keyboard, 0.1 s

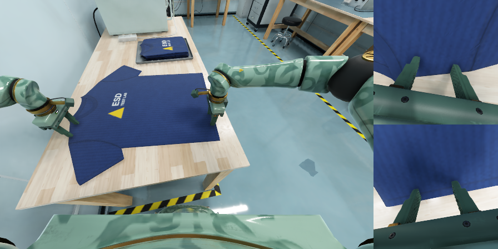R 114 458 354, 0 100 0, -8 0 100, 56. L -505 462 297, 1 100 0, 9 -1 -100, 55. Base. Head 0 56. Camera 483, 0 82 57, 100 0 0

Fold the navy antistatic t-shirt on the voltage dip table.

L> f1 s1
